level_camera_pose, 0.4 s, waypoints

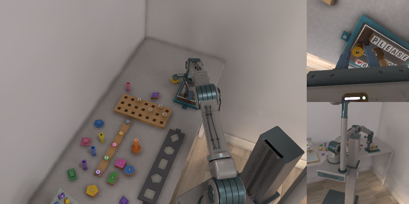R 256 1350 1233, 0 100 0, -21 0 98, 36. Base. Camera 1413, 4 75 66, 100 -5 0
R564837558500600500479500598036 B500500500

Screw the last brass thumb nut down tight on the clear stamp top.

R564837558500600500412500547036
